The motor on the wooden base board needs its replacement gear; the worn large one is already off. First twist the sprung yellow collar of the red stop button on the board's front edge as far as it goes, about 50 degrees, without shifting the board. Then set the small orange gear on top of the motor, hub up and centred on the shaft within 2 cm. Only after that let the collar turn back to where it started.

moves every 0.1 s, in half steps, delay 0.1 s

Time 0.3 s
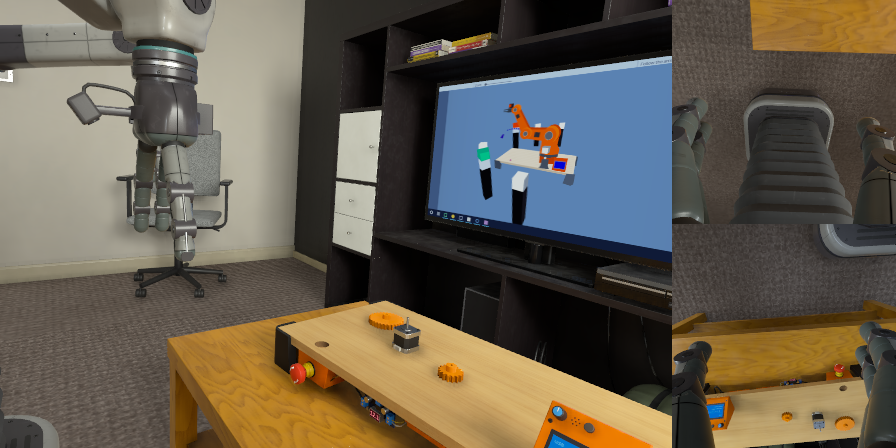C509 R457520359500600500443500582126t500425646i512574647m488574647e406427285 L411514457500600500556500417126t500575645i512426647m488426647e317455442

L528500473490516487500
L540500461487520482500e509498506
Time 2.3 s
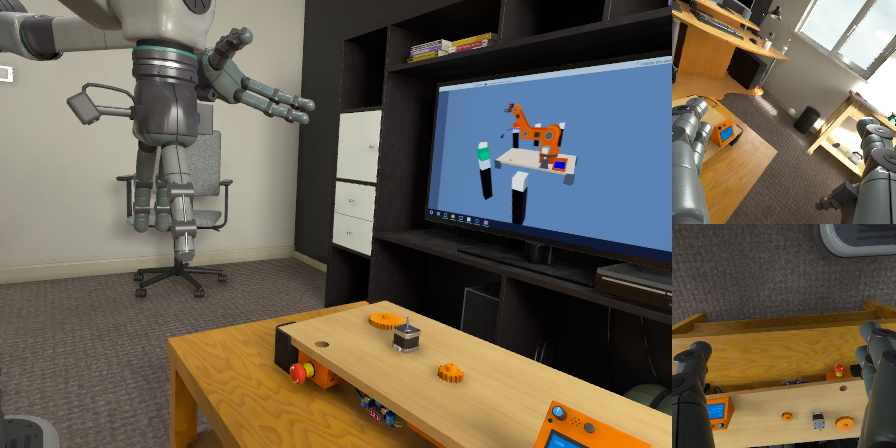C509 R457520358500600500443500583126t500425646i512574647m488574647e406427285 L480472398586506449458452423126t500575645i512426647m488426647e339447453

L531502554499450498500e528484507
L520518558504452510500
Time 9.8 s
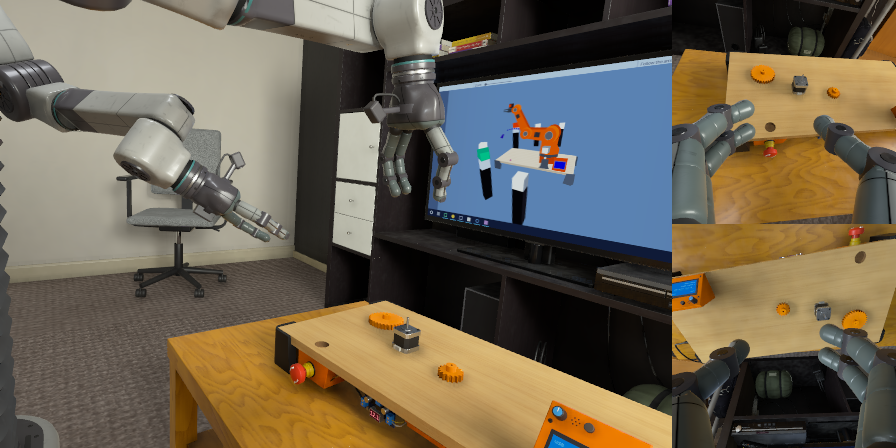C509 R532509407516598511443500582062t500460646i512539646m488539646e446454342 L474534432576553537550487414052t500535645i512466647m488466647e350475458

R497536499e510548501 L498538501e506550506
R497536499498500501500e510550501 L498536501498500501500e504550507
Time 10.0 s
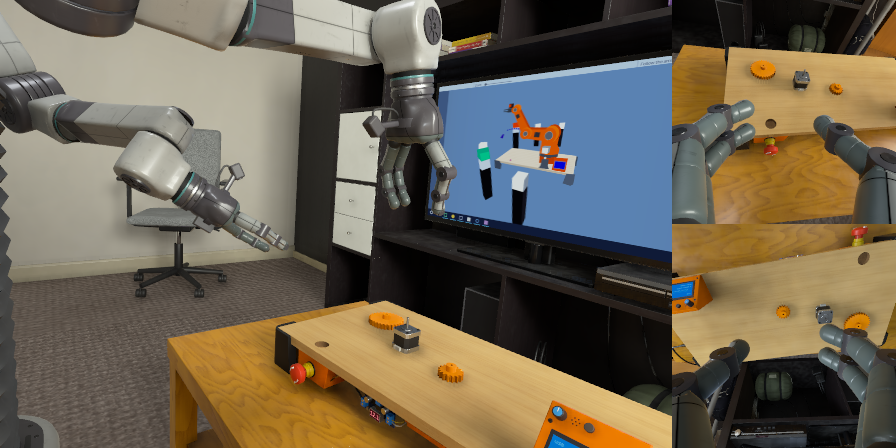C509 R532514407516598511443500582062t500460646i512539646m488539646e446460341 L474538432576553537550487414052t500535645i512466647m488466647e350481459

R498538501e510550501 L497536499e504552507
R498540501e511552498 L497542499e506552506
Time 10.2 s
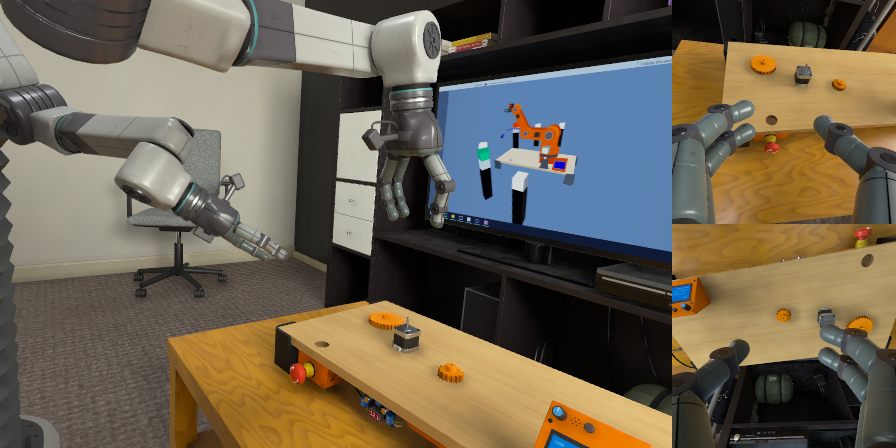C509 R532518407515598510443500582062t500460645i512539646m488539646e447465341 L474542433576554537550487415052t500535645i512466647m488466647e350486460

R497542499e510554496 L497542499e506554506
R497538499e510554496 L498538501e507554507
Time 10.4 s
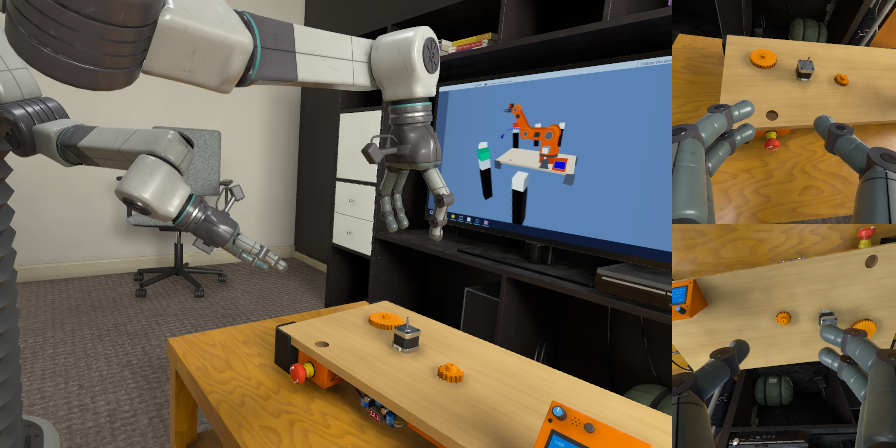C509 R532523407515598510443500582062t500460645i512539646m488539646e448471340 L474548432576554536550487415052t500535645i512466647m488466647e350492461

R497540499e510554496 L498540501e507554507
R496540500e510554496 L498540501e507554507
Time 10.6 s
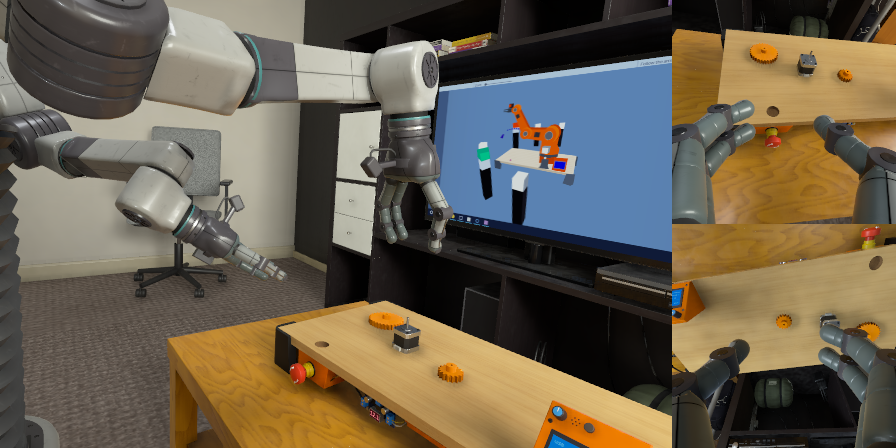C509 R532527407515598510443500582062t500460646i512539646m488539646e449477339 L474552432576554536550487415052t500535645i512466647m488466647e350498462

R498538501e511554498 L497538499e506556506
R498538501e511554498 L497540499e506556506
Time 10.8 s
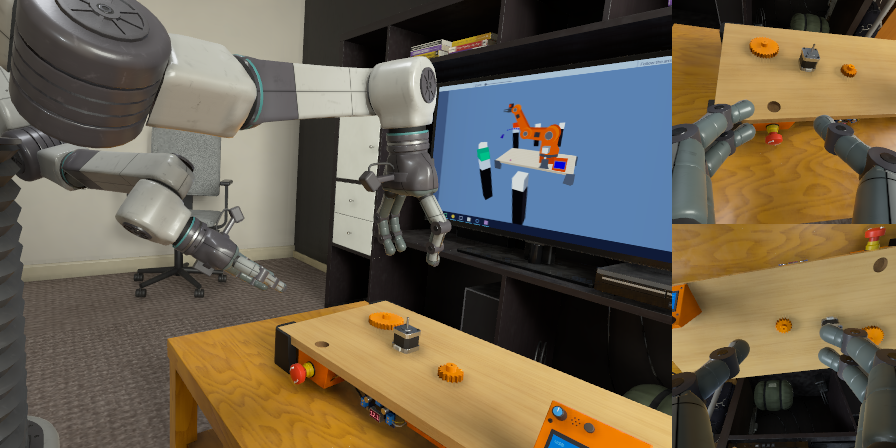C509 R531532407515598510443500582062t500460646i512539646m488539646e450483338 L474556432576554536550487415052t500535645i512466647m488466647e351504463

R497540499e511556498 L497540499e507558507
R497540499e512556497 L498540501e507558507
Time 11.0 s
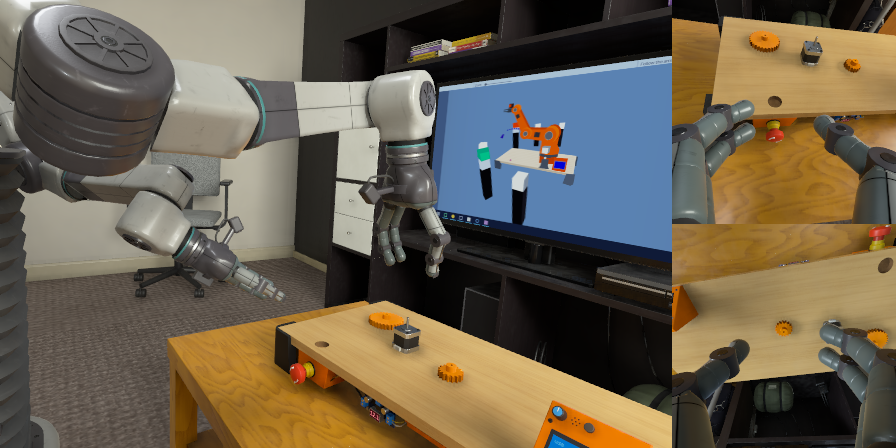C509 R531538407515598510443500582062t500460645i512539646m488539646e451491337 L474562432576554537550487415052t500535645i512466647m488466647e351513464

R498538501e512556497 L498540501e507560507
R498540501e512556497 L498542501e507560507
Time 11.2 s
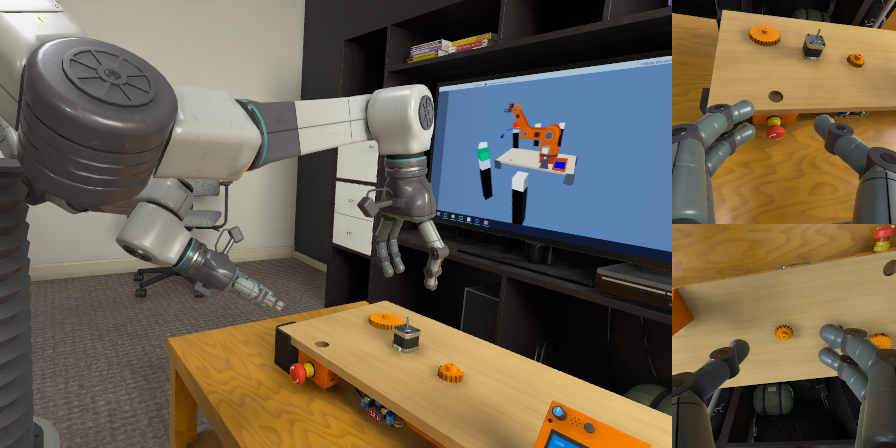C509 R532541407515598510443500582062t500460645i512539646m488539646e452494337 L474566432576554536550487415052t500535645i512466647m488466647e351516465

R497538499e512554497 L499536498e507558507
R497540499e512556497 L497540499e506560506
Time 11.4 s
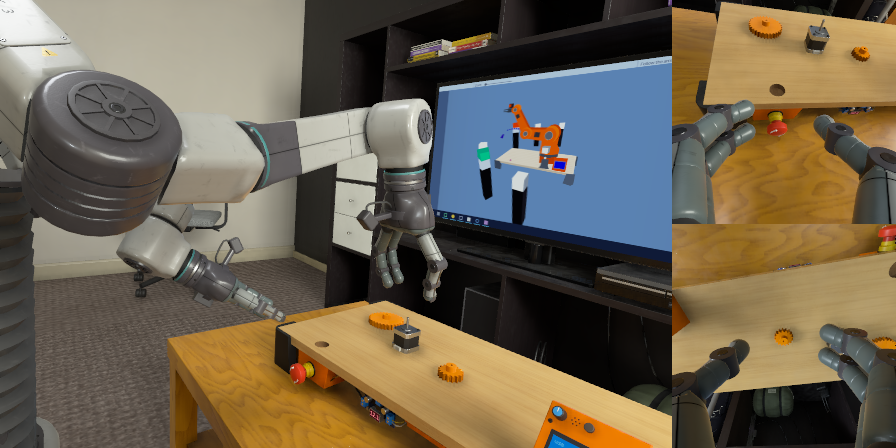C509 R532547407515598510443500582062t500460646i512539646m488539646e453503335 L474571432576554536550487415052t500535645i512466647m488466647e352526466

R497540499e512558497 L498540501e506562506
R498538501e514556496 L498538501e507562507
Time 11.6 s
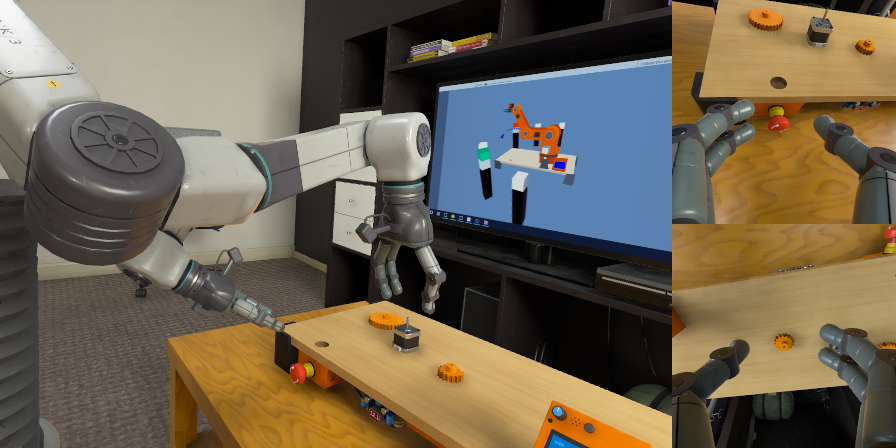C509 R531550407515598510443500582062t500460646i512539646m488539646e454506335 L474575432576554536550487415052t500535645i512466647m488466647e352529467

R498534501e514556496 L498536501e507562507
R497534499e514556496 L498538501e507564507
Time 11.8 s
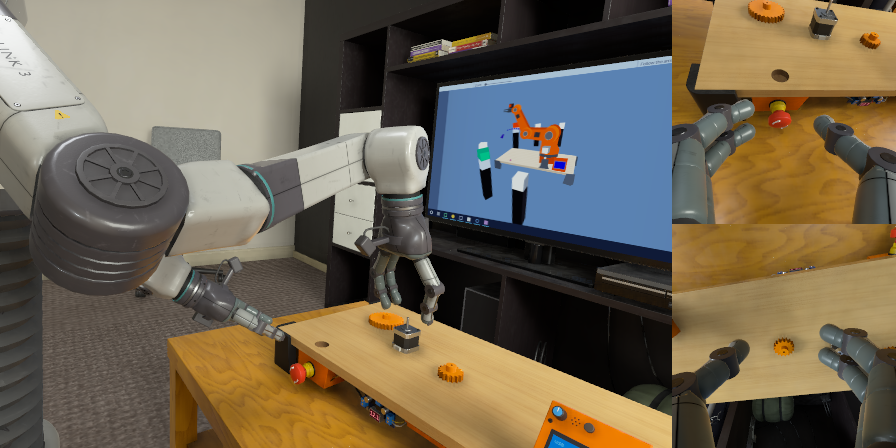C509 R531555407515598510443500582062t500460645i512539646m488539646e455512334 L474579432576554536550487415052t500535645i512466647m488466647e352536467

R498534501e514556496 L498536501e507562507
R498534501e516554495 L498534501e507562507
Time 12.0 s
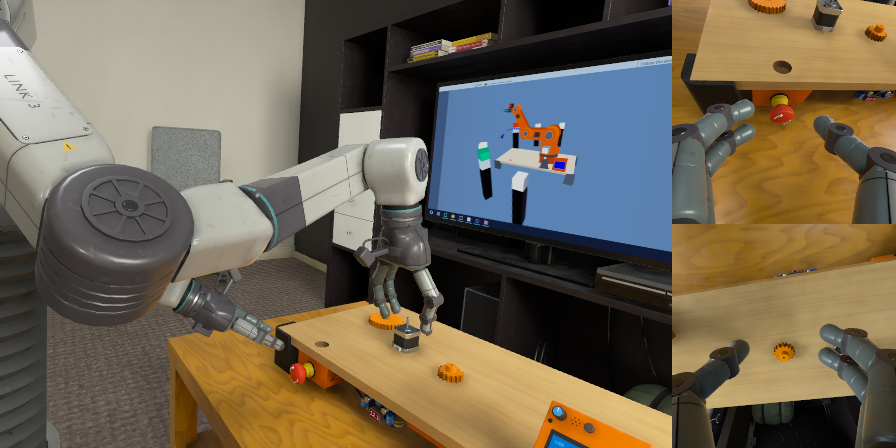C509 R531560407515598510443500582062t500460646i512539646m488539646e457521333 L474584433576554536550487415052t500535645i512466647m488466647e353546469

R500526500502500499500e517552497 L498526501502500499500e509562506
R499516498e517548497 L500518500e509558506
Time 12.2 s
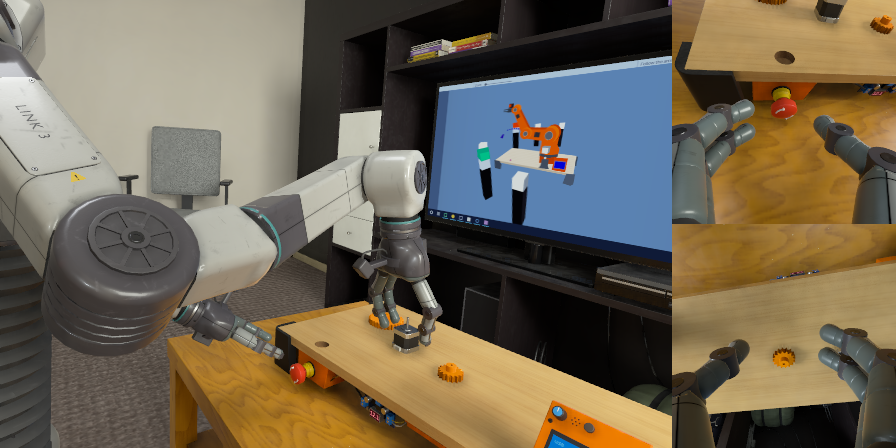C509 R532563407516598511443500582062t500460646i512539646m488539646e459526332 L474588433576554537550487414052t500535645i512466647m488466647e353553470

R497510499e515534498 L500512500e508542505
Re512516500 L501506502501500497500e507522503
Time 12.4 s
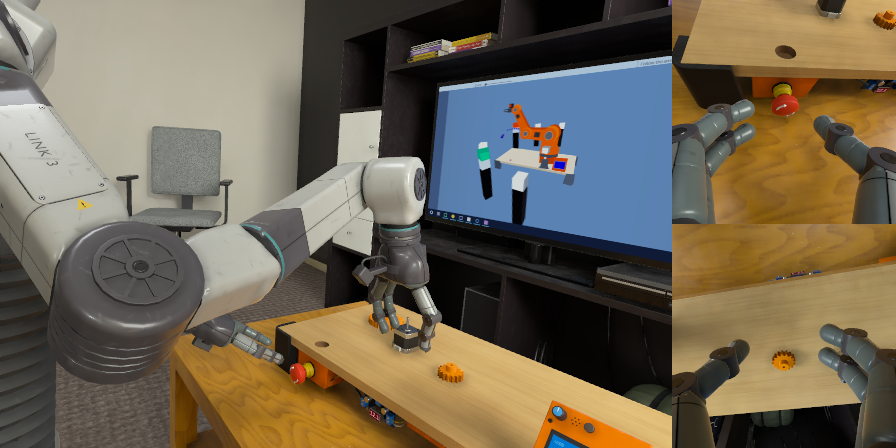C509 R532565407516598511443500582062t500460646i512539646m488539646e460531331 L474589433576554537550488414052t500535645i512466647m488466647e354558470

R498496501 L498498501
L497498499
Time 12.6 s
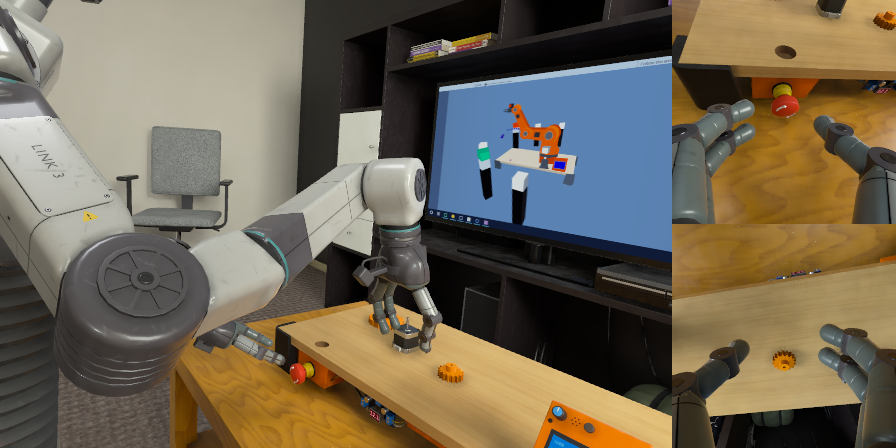C509 R532564407516598511443500582062t500460646i512539646m488539646e461531330 L474589433577553537550487414052t500535645i512466647m488466647e354559471

R497502499500500500500
hold
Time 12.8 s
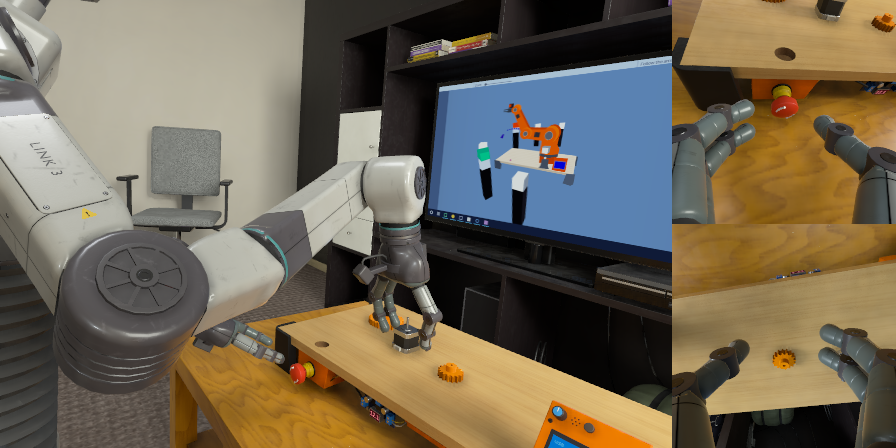C509 R532564407516598511443500582062t500460646i512539646m488539646e461531330 L474589433577553537550487414052t500535645i512466647m488466647e354559471

hold
R515502512497500502500 L505508504500498493500
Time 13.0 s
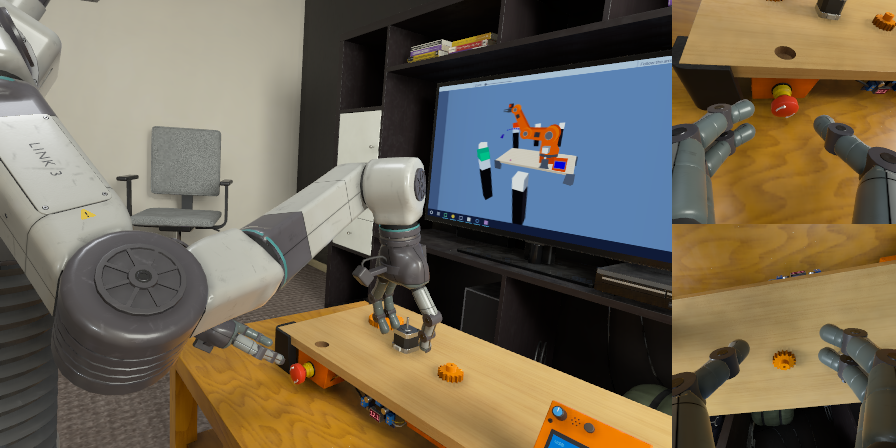C509 R532564407516598511443500582062t500460646i512539646m488539646e461531330 L474589433577553537550487414052t500535645i512466647m488466647e354559471

R535506526496500505500 L511516507499500484500
R555510539495500510500 L519528512497500476500
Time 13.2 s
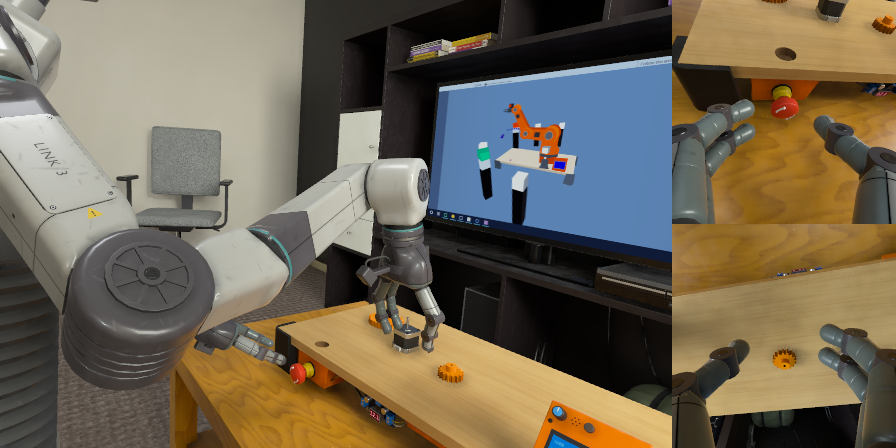C509 R535565410514598510443500582062t500460646i512539646m488539646e463530335 L476591433579549537550484415052t500535645i512466647m488466647e353559471

R565514544494500513500 L524532516497500472500
R564516543495500510500 L526532515498500471500
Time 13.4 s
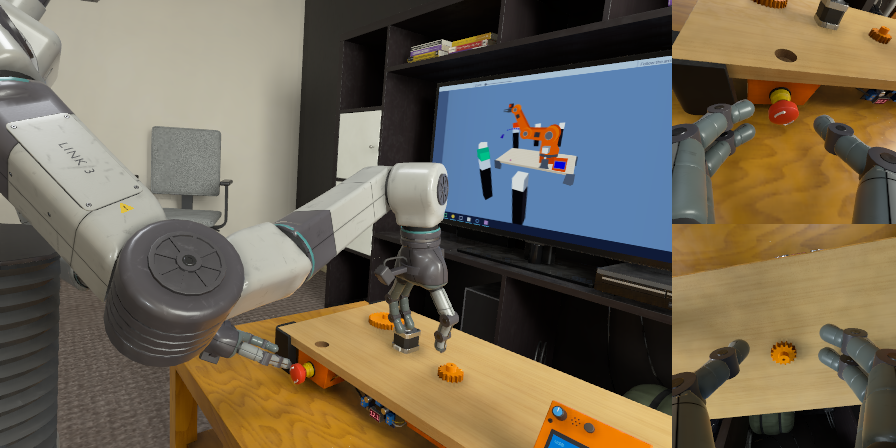C509 R541566413510599508443499582062t500460646i512539646m488539646e466529340 L478593435582543537549480415052t500535645i512466647m488466647e353559471

R559520539496500505500 L528528515499500472500
R546524528498500501500 L527520514498500478500
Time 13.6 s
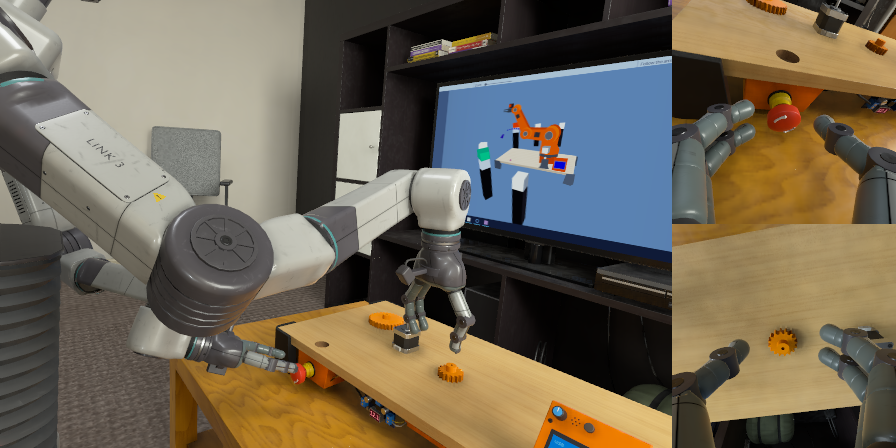C509 R548569417506600507443498582062t500460646i512539646m488539646e470527350 L481597436586534537546474415052t500535645i512466647m488466647e353559471

R533524522500500500500 L526516512497498483500
R518518515 L519510507498498489500
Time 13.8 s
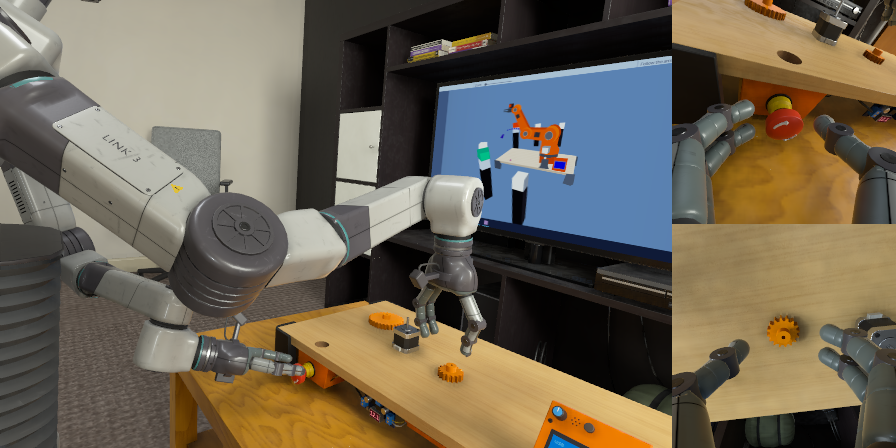C509 R552571420505600506443498582062t500460646i512539646m488539646e473524357 L484599438589528537544470415052t500535645i512466647m488466647e355558470

R511508507 L510504505499498491500
R504502502 L502500503
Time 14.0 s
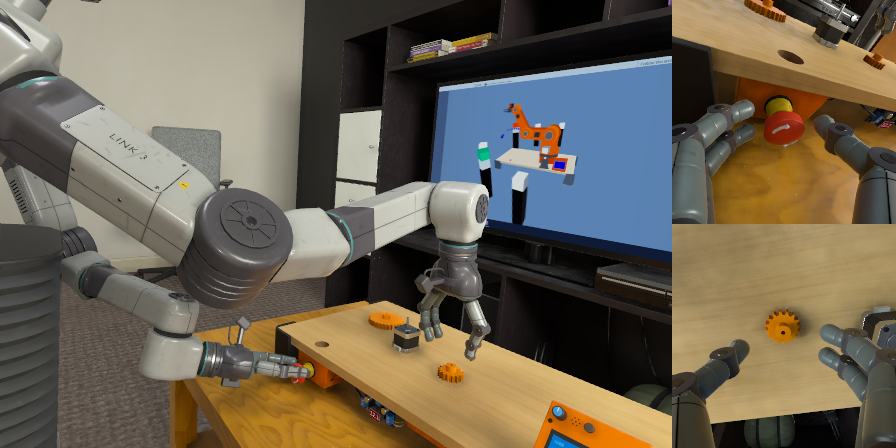C509 R554573422505600506443498582062t500460646i512539646m488539646e474523360 L486600438589525537544468416052t500535645i512466647m488466647e357558469

L500498500
hold
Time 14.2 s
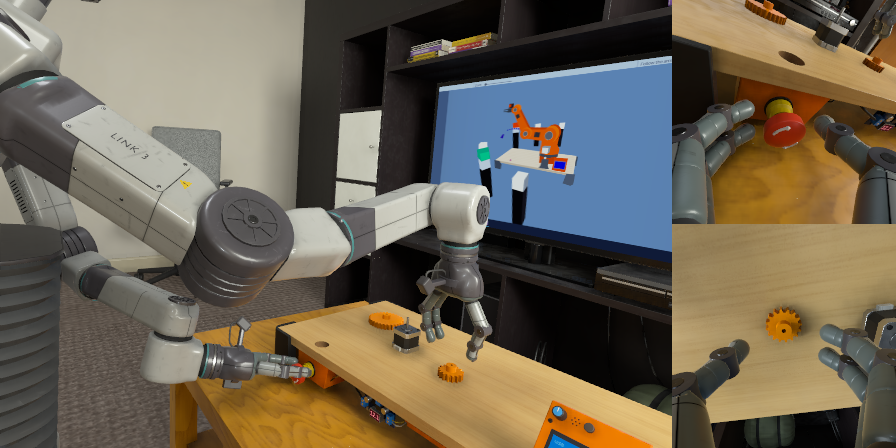C509 R555574422506600506443498582062t500460646i512539646m488539646e474523361 L487600438590524537544467416052t500535645i512466647m488466647e357557468

hold
hold
hold
L498498501
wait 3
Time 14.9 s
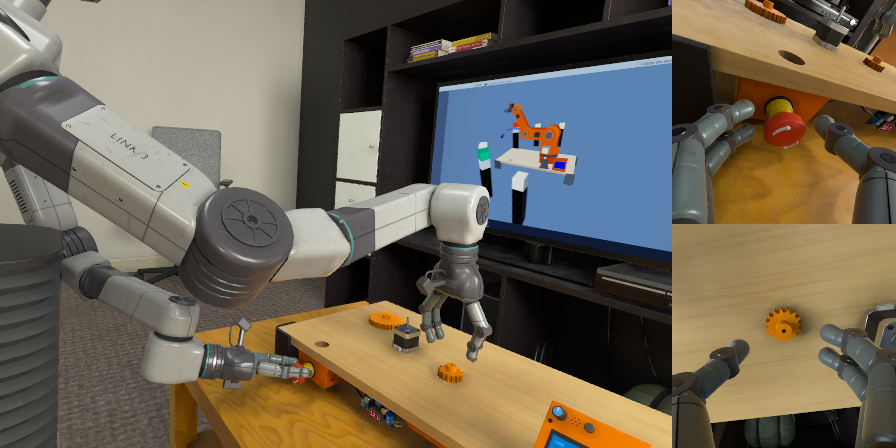C509 R555574422506600506443498582062t500460646i512539646m488539646e474523361 L487600439590524537544467416052t500535645i512466647m488466647e357557468

R497502499 L501502502497500499500t500495500i500505500m500505500
R498506501 L501504502496500498500
R498510501498500501500 L501504502496500498500t500495500i500505500m500505500
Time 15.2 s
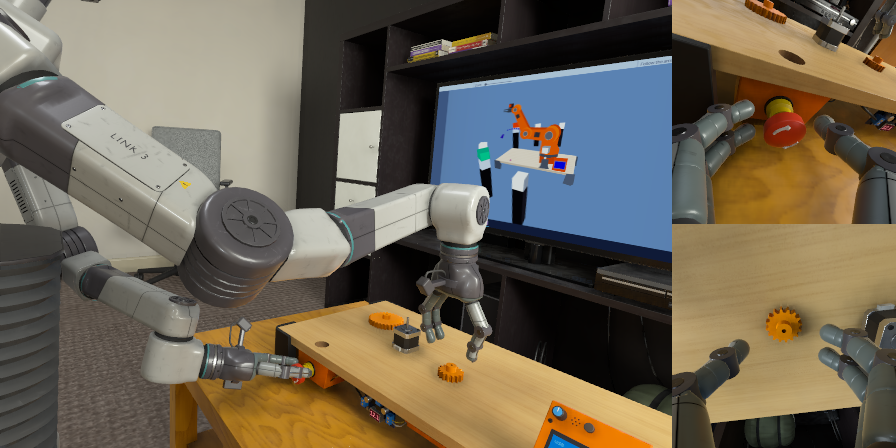C509 R555574422506600506443498582062t500460646i512539646m488539646e474523361 L487601439590524537544467416051t500535645i512467647m488467647e358557468

R500512500 Lt500495500i500505500m500505500
R499516498 Lt500495500i500505500m500505500
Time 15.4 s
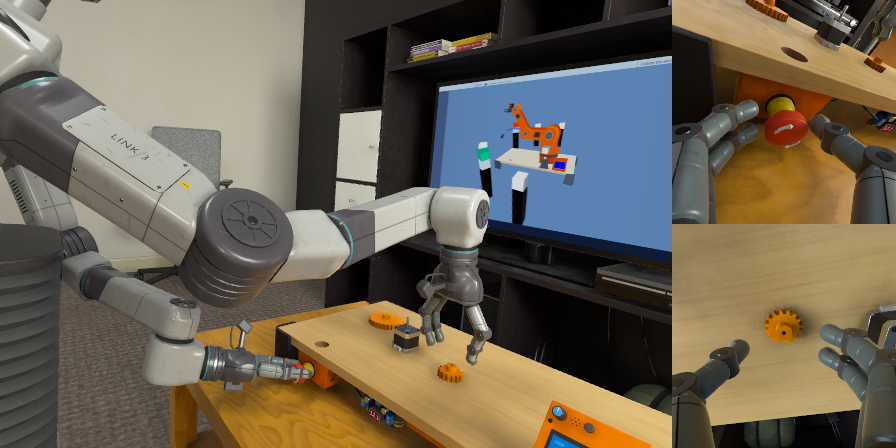C509 R555576422506600506443498582062t500460646i512539646m488539646e474523361 L487601439590524537544465417044t500531645i512470647m488470647e358557468

R498518501 L498498501t500495500i500505500m500505500
R498518501 Lt500501500i500505500m500505500e509498506
